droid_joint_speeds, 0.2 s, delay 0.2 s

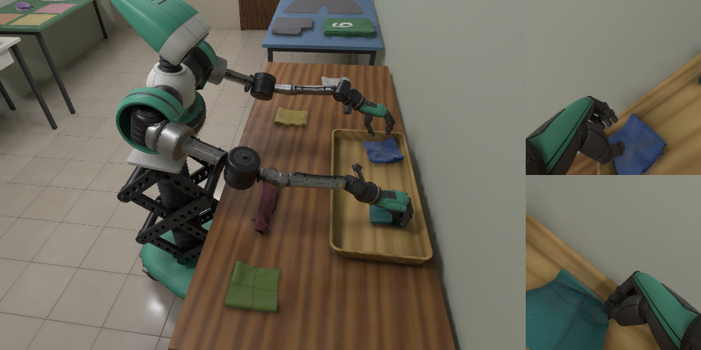R joints 82 18 -83 32 50 -20 34, 817 -211 822, 38 1 -92, 92 5 38, 0, tips 14 38 125, 22 50 126, 4 50 126, -13 48 122, -28 49 110. L joints 68 16 -40 59 24 -50 23, 778 146 895, 31 -3 -95, -95 8 -31, 36, tips 15 -21 124, 21 -72 125, 4 -72 125, -13 -73 122, -28 -75 109. Torso joints 211. Base. Camera 513 -1021 1680, -12 74 -66, 99 14 -3

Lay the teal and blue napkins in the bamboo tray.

[0.09, 0.14, -0.07, 0.25, -0.10, -0.11, 0.20, 1.00, 0.000, 0.000, 0.000, 0.000, 0.000, 0.000, 0.000, 0.000, 0.000, 0.000, 0.000, 0.000, 0.000, 0.000, 0.000, 0.05, 0.02, 0.02, 0.08, 0.01, -0.09, 0.00, 0.63, 0.000, 0.000, 0.000, 0.000, 0.000, 0.000, 0.000, 0.000, 0.000, 0.000, 0.000, 0.000, 0.000, 0.000, 0.000, -0.023, 0.000, 0.000, 0.00]
